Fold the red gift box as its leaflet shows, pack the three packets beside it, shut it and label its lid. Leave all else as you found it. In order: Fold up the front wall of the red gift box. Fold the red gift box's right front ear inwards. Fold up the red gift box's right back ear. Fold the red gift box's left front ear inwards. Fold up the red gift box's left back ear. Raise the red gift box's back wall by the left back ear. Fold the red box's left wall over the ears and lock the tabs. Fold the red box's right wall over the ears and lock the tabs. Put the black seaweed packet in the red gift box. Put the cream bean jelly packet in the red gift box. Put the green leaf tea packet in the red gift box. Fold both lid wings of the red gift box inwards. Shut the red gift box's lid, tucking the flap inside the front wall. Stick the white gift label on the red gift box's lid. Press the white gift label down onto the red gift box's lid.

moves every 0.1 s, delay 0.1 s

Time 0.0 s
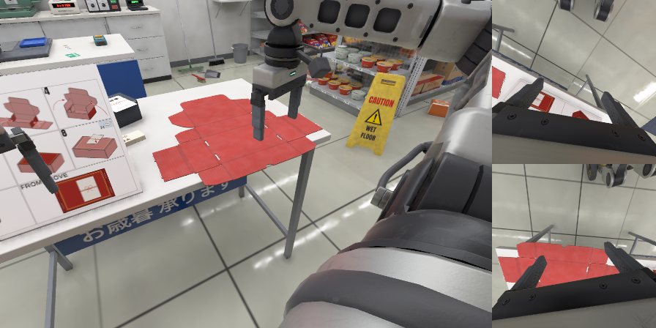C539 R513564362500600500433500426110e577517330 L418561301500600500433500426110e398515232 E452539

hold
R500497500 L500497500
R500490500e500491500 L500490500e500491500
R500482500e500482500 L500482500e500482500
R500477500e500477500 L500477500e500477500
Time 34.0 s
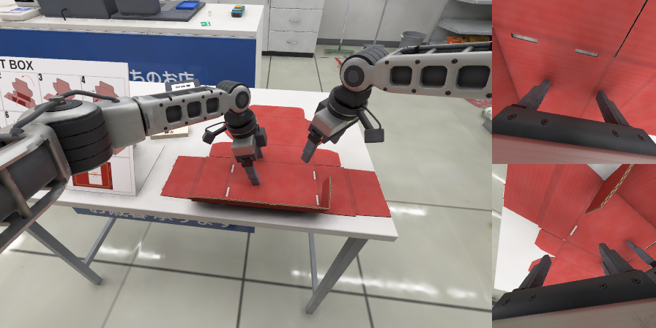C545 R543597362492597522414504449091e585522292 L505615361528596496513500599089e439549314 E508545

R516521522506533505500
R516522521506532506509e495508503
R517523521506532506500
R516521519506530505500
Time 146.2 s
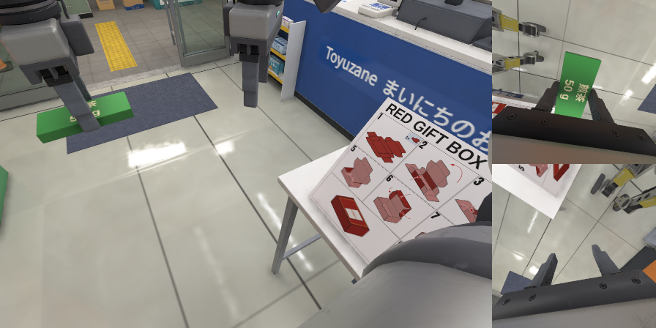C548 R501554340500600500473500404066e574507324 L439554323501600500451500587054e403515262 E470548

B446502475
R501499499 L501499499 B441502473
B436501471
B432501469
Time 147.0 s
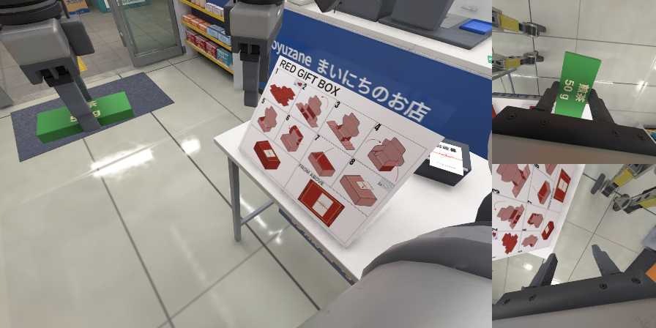C548 R501554340500600500473500404066e575508322 L439554323500600500451500587054e404515262 E470548

B433502469
B436502471
B441501474
B447501476
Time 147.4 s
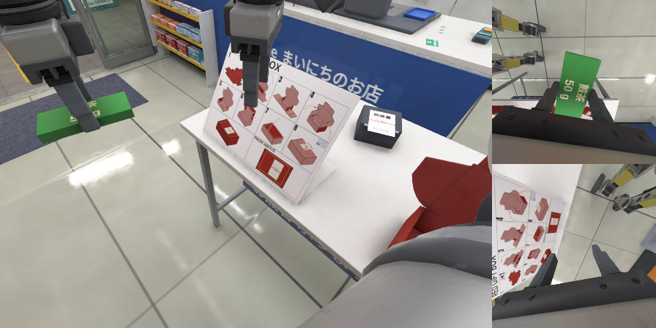C548 R501554340500600500473500404066e574508323 L439554323500600500451500587054e404515262 E470548

B454501478
B461501482
B469501486
R499501501 B477500490
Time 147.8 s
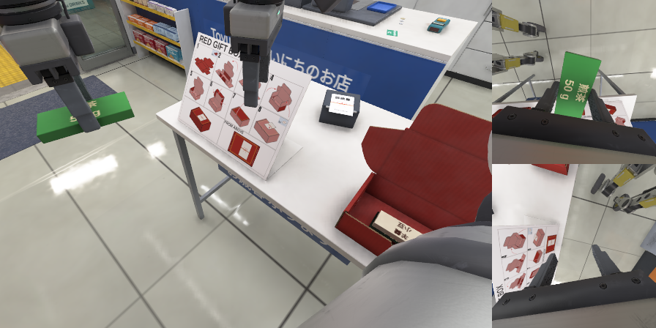C548 R501554340500600500473500404066e573508325 L439554323500600500451500587054e402515263 E470548

B486500493
hold
B500500495
B501500488
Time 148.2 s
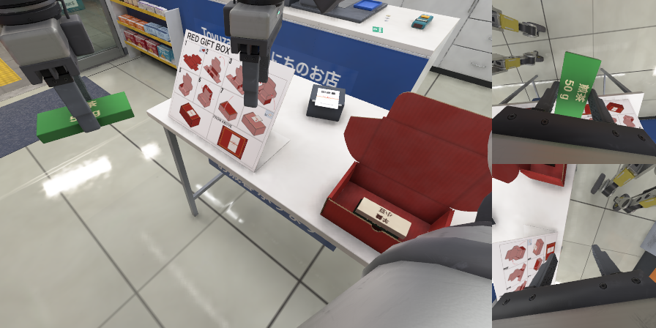C548 R501554340500600501473500404066e572508327 L439554323500600500451500587054e402515264 E470548

L500500500 B501500479
B501500471
B502500462
L501500501 B502500455
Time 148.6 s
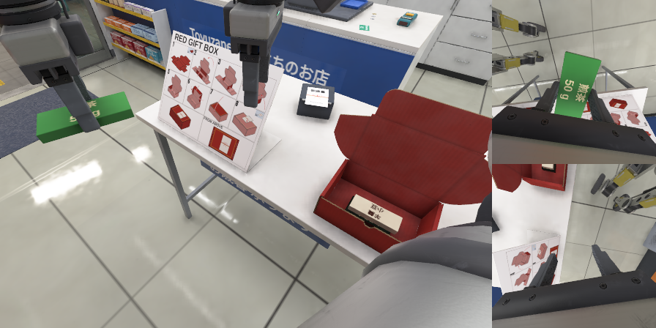C548 R501554340500600500473500404066e573508326 L439554323501600500451500587054e402515265 E470548

R501500500 B502500448
B503499442
B503499435
B504500430
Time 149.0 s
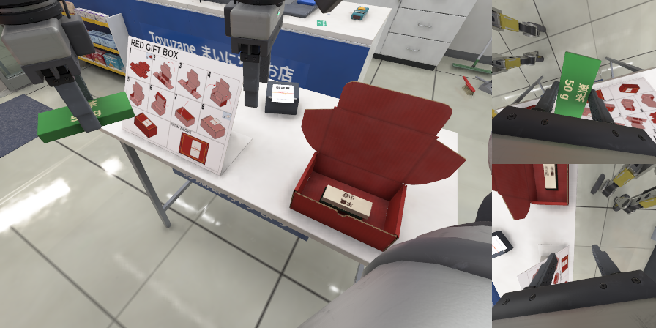C548 R502554340500600500473500404066e575508325 L439554324501600500451500587054e403515267 E470548

R501500500 B504500426
B504500423
B504500420
R501500500500501500500 B504500417
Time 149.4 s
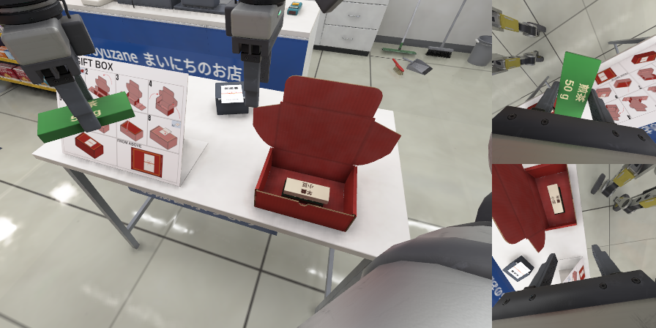C548 R502554340500600500473500404066e575508324 L439554323501600500451500587054e403515267 E470548

B504499416
B504499416
B505500417
B505500418
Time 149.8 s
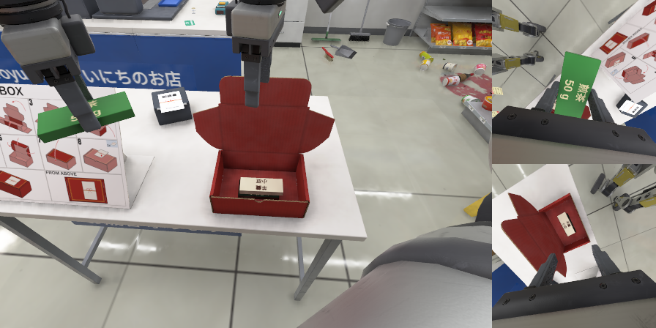C548 R502554340500600500472500404066e575508324 L439554323500600500451500587054e403515267 E470548

L500500500 B504500421
B504500424
B504500428
R499500500 B503500432
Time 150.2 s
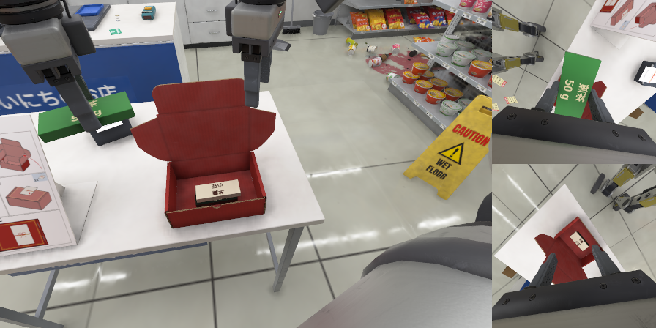C548 R502554340500600500472500404066e575508325 L439554324500600500451500587054e403515267 E470548

L499500500 B503499438
B503499444
B503500451
R499500500 L499500500 B502500458
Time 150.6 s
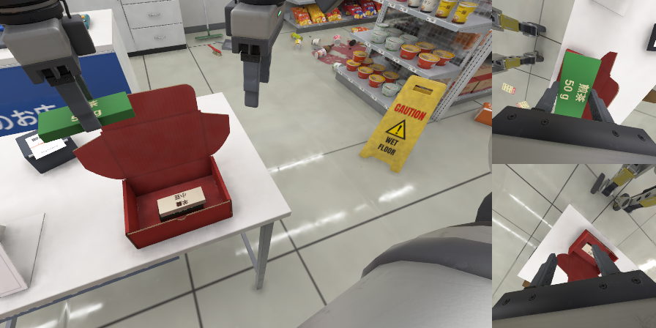C548 R502554340500600500472500404066e574508325 L439554324500600500451500587054e402515266 E470548

B502500465
L499499499 B501500473
B501500482
R498500500500499500500 L499500499 B500500491
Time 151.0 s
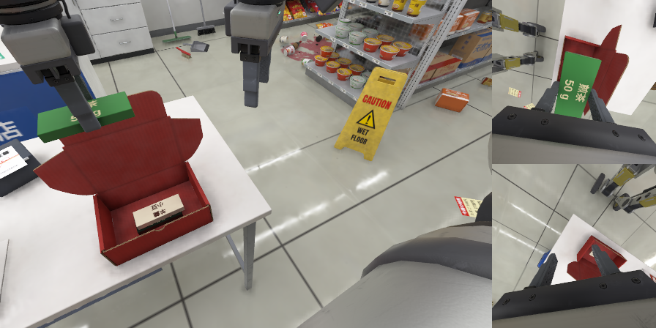C548 R501554340500600500472500404066e572508326 L439554323500600500451500587054e402515264 E470548

hold
hold
hold
hold
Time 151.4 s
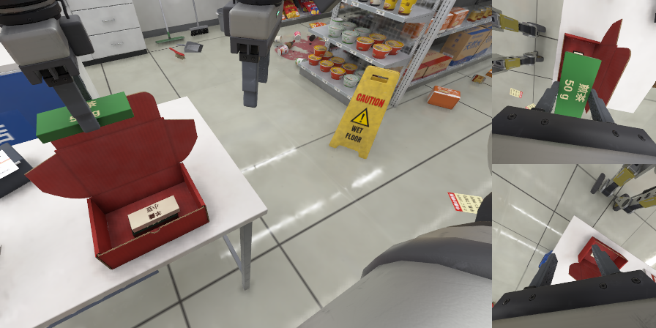C548 R501554340500600500473500404066e572508327 L439554323501600500451500587054e402515264 E470548

E502500
E518499
E548496
E581493
E605491
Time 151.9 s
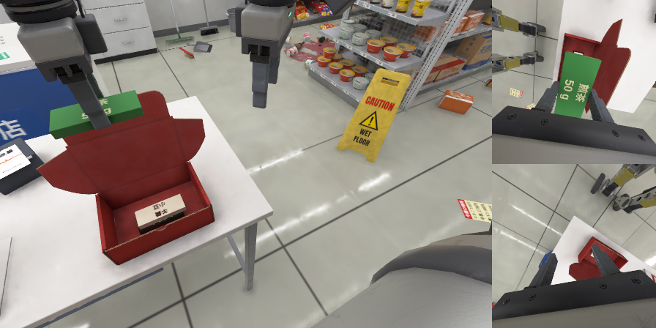C547 R513554338500600500463500407066e581508318 L449554329501600500461500592054e406515273 E476547

E611491
E597492
E565495
hold
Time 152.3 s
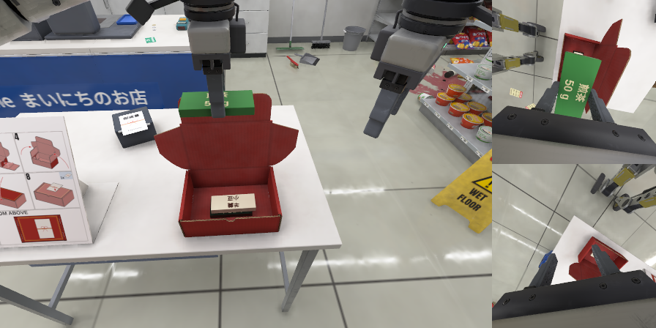C545 R557555321500600500427500432066e610508273 L496555339500600500504500600054e432516308 E502545

hold
hold
hold
hold
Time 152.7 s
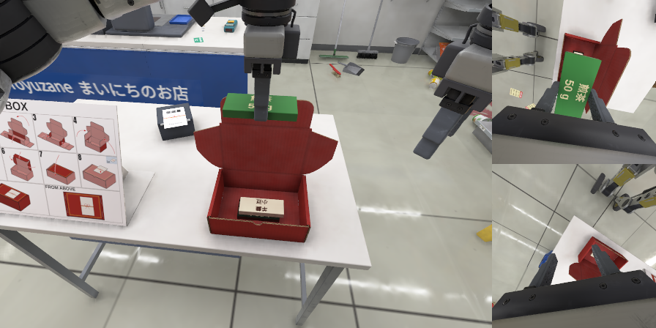C545 R564555316500600500422500438066e613509264 L504555339500600500512500599054e438516312 E506545

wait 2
R500503500e500503500 L500503500e500503500
R500510500e500510500 L500510500e500510500
R500519500e500518500 L500518500e500518500
R500525500e500523500 L500524500e499523500
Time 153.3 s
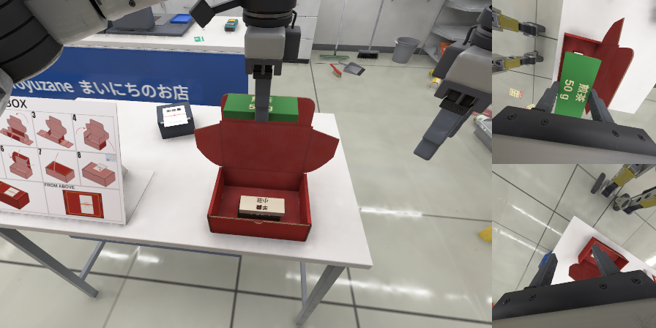C545 R564555316500600500422500438066e613509264 L504555339500600500512500599054e438516312 E506545

R500528500e501525500 L500528500e499526501
R500524500e501522500 L500524500e499523500
R500519500e500520500 L500519500e500519500
R500518500e500520500 L500518500e500519500
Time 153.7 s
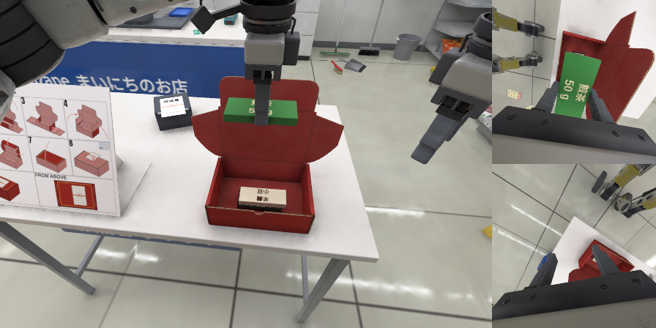C545 R564557316500600500422500438066e613509264 L504557339500600500512500599054e438517313 E506545

R500519500e500520500 L500519500e500519500
R500517500e499518500 L500517500e500518500
R500511500e499515500 L500511500e501514499
L500503500
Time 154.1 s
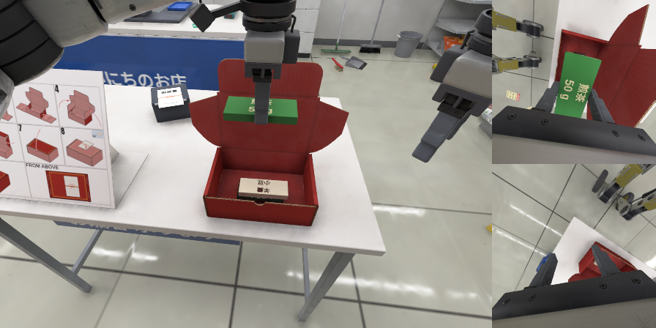C545 R564556316500600500422500438066e613508264 L504556339500600500512500599054e438516312 E506545

hold
hold
hold
R500501500
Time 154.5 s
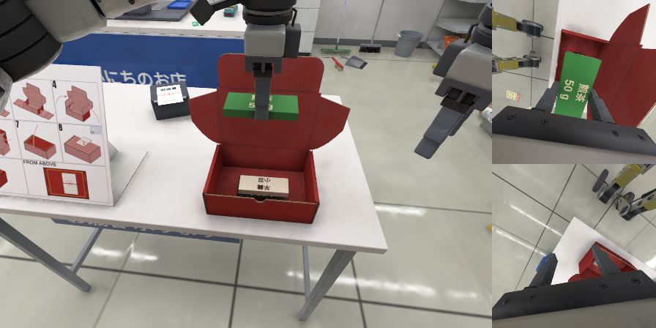C545 R564555316500600500422500438066e613509264 L504555339500600500512500599054e439516312 E506545

R495501510502496503500 L500512501
R484502533506489508500 L502536503
R476502551509483512500 L503555505500499500500
R472502558511480513500e483507526 L503562505
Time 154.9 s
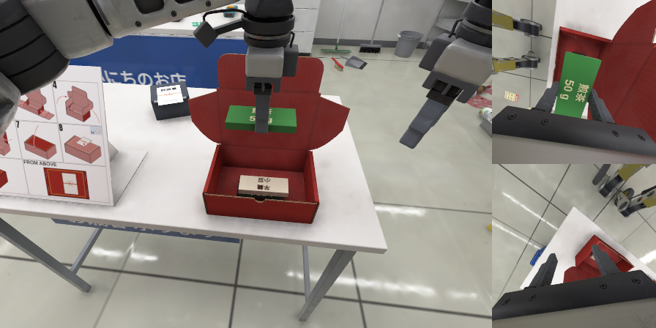C545 R559555325492600505429498430066e612510267 L504565340500600500511500599054e438519313 E506545

R472501557511480514500e481507526 L503559503
R472501557511480514500 L502556502
R477501546510484511500 L501552502e503523500
R487501524506492506500 L501548501
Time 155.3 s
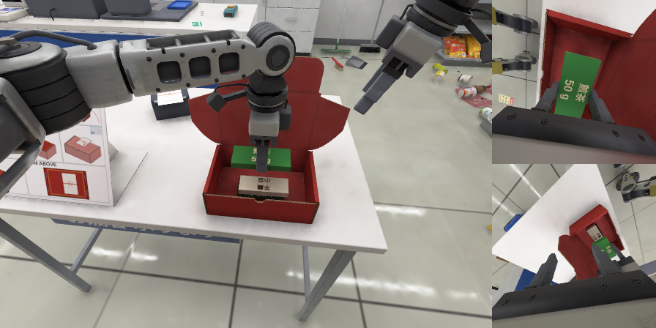C545 R547556350468594515454499411066e601515281 L505593341500600499511501599054e439535313 E506545

L501539500
R500500500 L500530500500499500500
R501500500500500500500 L500519500
L500508500
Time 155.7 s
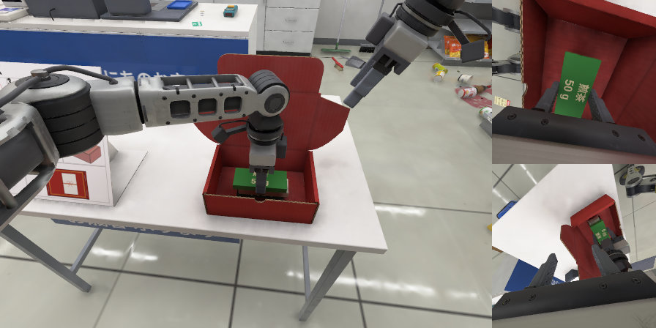C545 R546556352466593516456500410066e601515282 L506605341500600499510501599054e440541313 E506545

R500500500 L500501500
hold
hold
L500500500500500500522
hold
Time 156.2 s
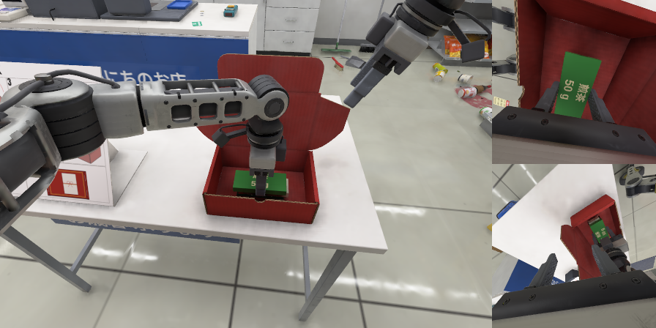C545 R546556352466593516456500410066e601515282 L506606341500600500510500599054e440542313 E506545

hold
hold
hold
hold
L500477500
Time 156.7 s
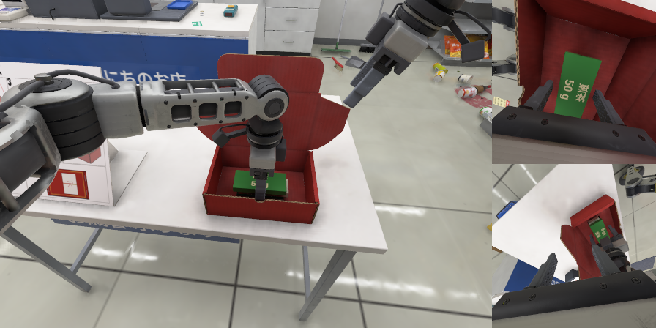C545 R546556352466593516456500410066e601515282 L506606341500600500510500599076e440542313 E506545

L499454500
L497444500e493469502
L493448498500499499500
L482452494500496496500
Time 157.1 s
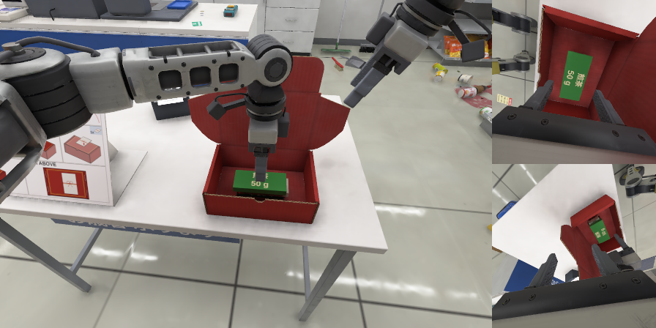C545 R546556352466593516456500410066e601515282 L505588341501600500510500600076e438534314 E506545

L469456491500494494495
L461460491501493493500
L460462493501493492493
L459463498500493491500
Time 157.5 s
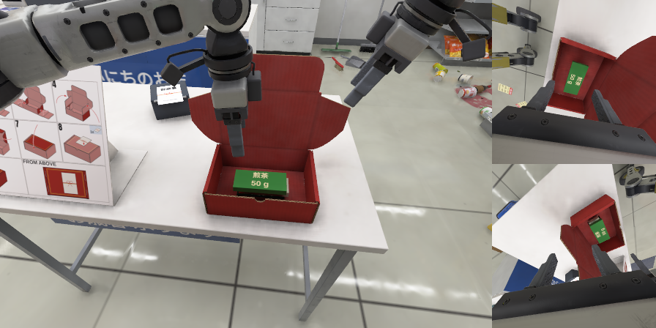C545 R546555352466593516456500410066e601515282 L489567337511599502500498600067e417525310 E506545

L457465505500492491500
L458468513500492492500e463492480
L461472519500492492500
L469482526500493492500
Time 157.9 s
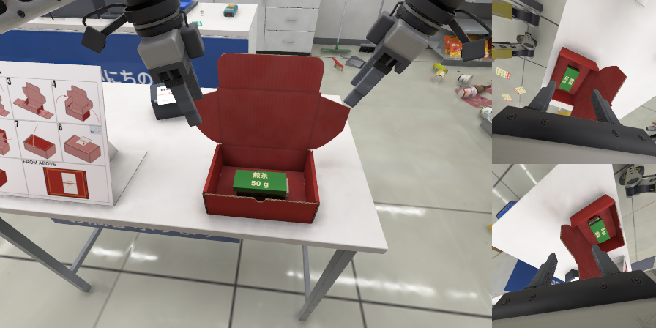C545 R546556352466593516456500410066e601515282 L472553342524597505488498599067e401522302 E506545

L479493533500493492497
L493506540501492492500
L504515542501492492500
L506513528
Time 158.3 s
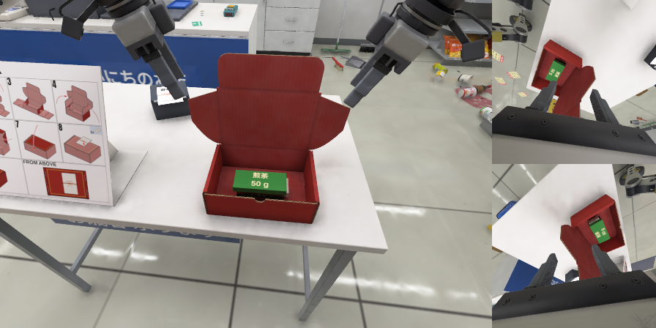C545 R546556352466593516456500410066e601515282 L467554358535593508477500597064e402525303 E506545

hold
L501501501501500500500
hold
hold
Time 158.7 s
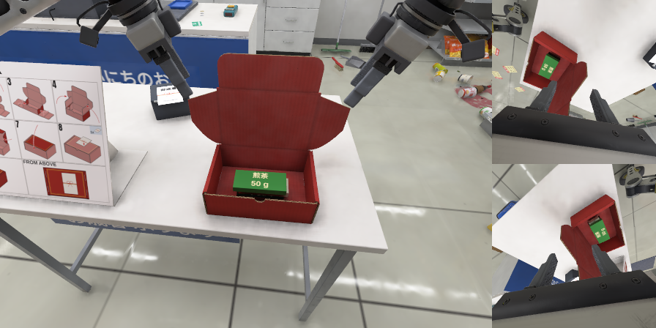C545 R546556352466593516456500410066e601515282 L468556361536593509476500597064e404526303 E506545

L500500500
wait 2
R497510502 L504509501
R493519503500500500494 L508519502500500500496
R492524504 L510525503e502507501
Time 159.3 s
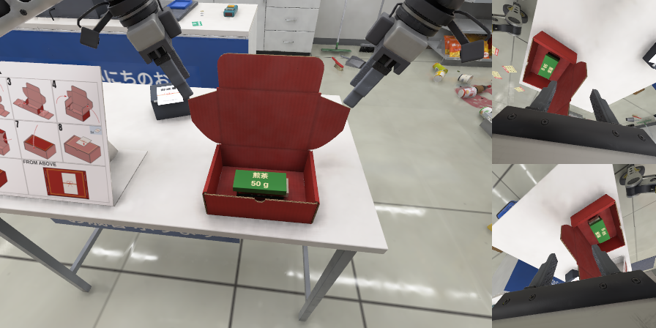C545 R545558353466593516456500410066e600517283 L469558361536593509476500597064e404528304 E506545

R492524504500500500485 L510524503500500500489
R491524504 L510523502
R492522504 L509522502
R495513503 L505514502
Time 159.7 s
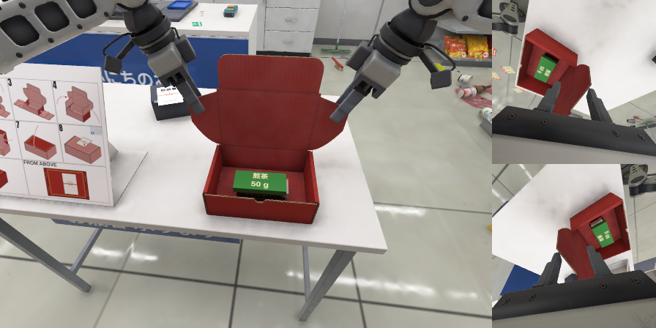C545 R542569355467593516456500410050e598521285 L473569362536593509476500597050e406532305 E506545

hold
hold
R500499500501500500460 L500499500500500500460
R501500500501500500460 L500500500500500500460
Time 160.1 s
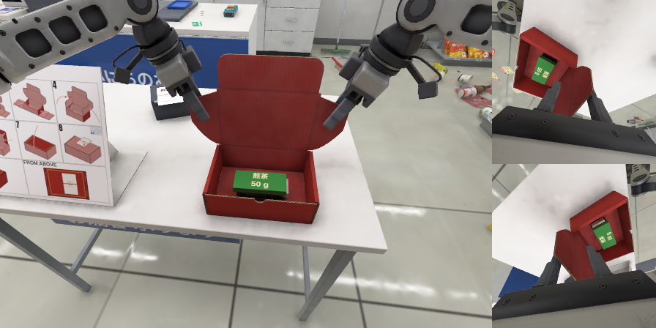C545 R541571355466593516456500410047e598522285 L474571362536593509476500597050e406532305 E506545

R500500499500500500468 L500500500500500500460
L500500500500500500485
R501500500 L499500501500500500500
hold
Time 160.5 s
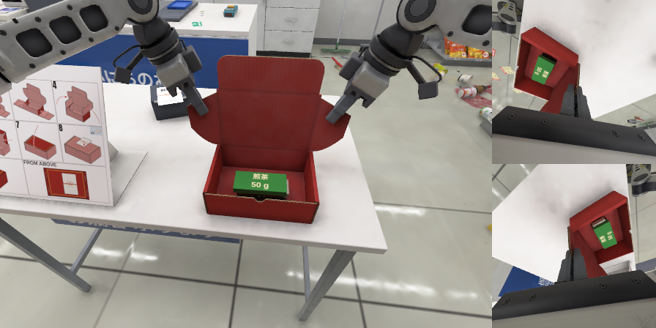C545 R541571355466593517456500410002e598522285 L474571362536593509477500597002e406532305 E506545

hold
hold
R499500499500509500500 L500500498501491500500
R498500497500517500500e504491495 L501500497501483500500
R497500496500521499500 L502500496500480500500
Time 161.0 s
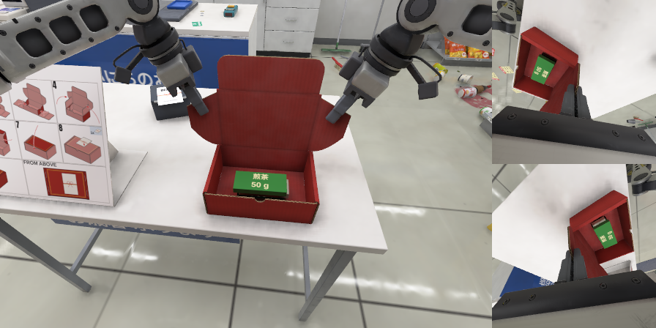C545 R540571354468593519449500414002e599520284 L474571362535593512469499595002e405532304 E506545

R497500496500521499500 L502500496500480501500
R497501497500520499500 L503501496501479501500
R496501497501520499500 L503501496501479501500
R496501497501520499500 L503501496501480501500e500493500
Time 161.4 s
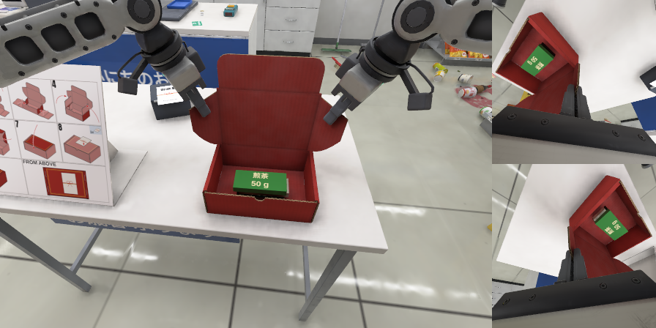C545 R539571353474593528429501430002e600518283 L475571360531593522445499584002e403532303 E506545

R495501497500520499500 L503501496500480500500
R495501497500520499500 L503501496500480500500
R495502496501520500500 L504502496501480500500
R495502496502520500500 L504502495502480500500
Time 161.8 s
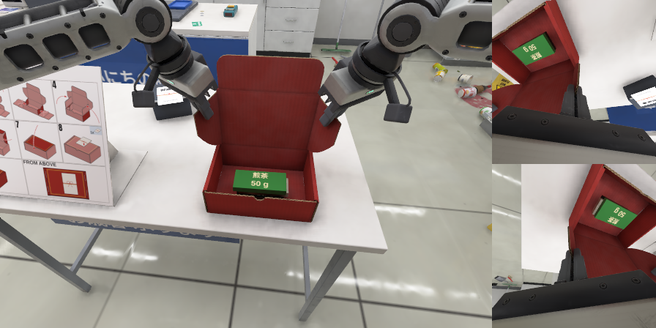C545 R537571352485592537410502457002e598514283 L477571358523592532421498561002e404530304 E506545

R495502496502520500500 L505502496502480500500
R494503497502519501500e490492505 L505503496502480499500
R494503497503519501500 L504503496502481498500
R494504497504519501500 L504504495503481498500
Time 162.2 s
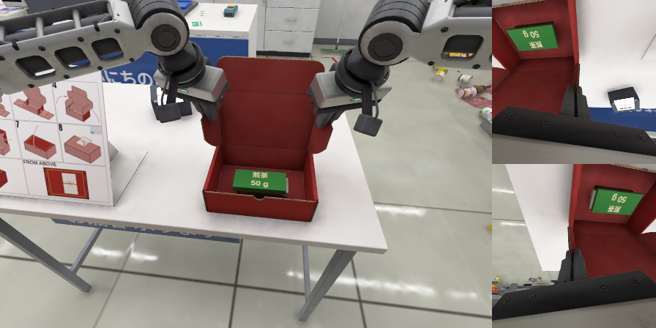C545 R535571350495590544401502485002e595511285 L479571356514590542406498535002e406530305 E506545

R494505497504519502500 L505505495504481497500
R494506496506518503500 L505506495505482496500
R495507495507516503500 L504507494507484496500e505502503
R496511493511511502500 L502511492511489496500
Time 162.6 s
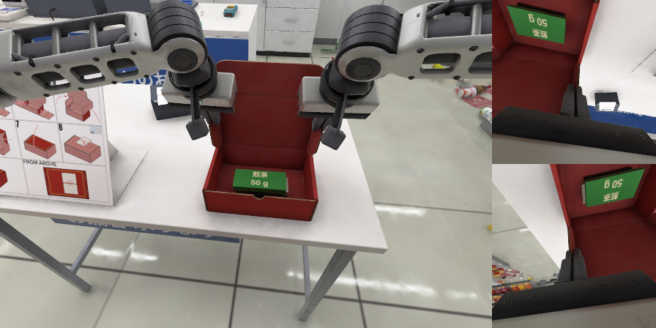C545 R533572349505586550400500510002e592510287 L481572355506586550401500512002e408531306 E506545

R497514490515505500500 L500514490514494497500
R498517488516501499500e500508503 L499517488516498498500
R499519489516499498500e499512505 L498519489517501499500
R500521490516498498500e498517506 L498520490517502499500
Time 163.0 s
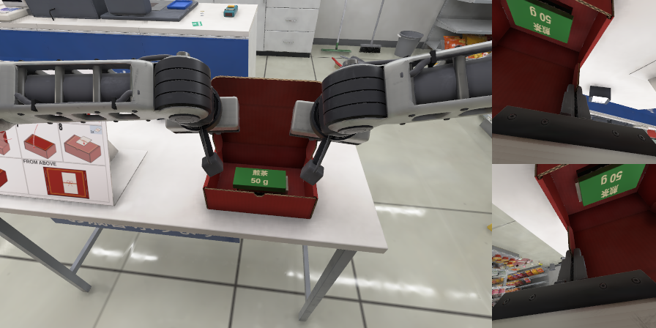C545 R531576344511569571402496519002e591514289 L481576350504570572400504502002e406536305 E506545

R500522491516497497500e494522508 L498521491516503500500
R501524493516497496500e493526509 L498522493516503501500
R501523494515497497500e490525509 L498522494515502501500
R500517496508498498500e495518505 L499515496509501501500
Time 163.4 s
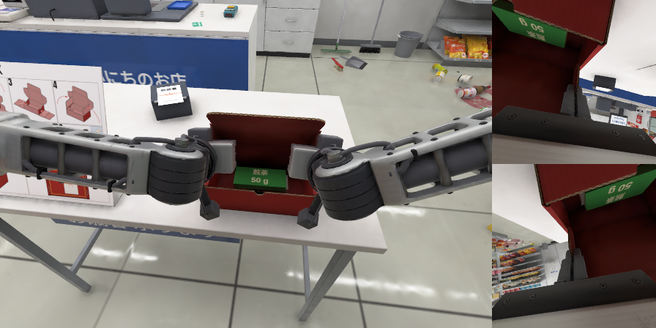C545 R531583340511546588401497514002e588523293 L480583346508546588400504507002e405545303 E506545

Re497506502 L500508499
hold
hold
L500501501500500500500
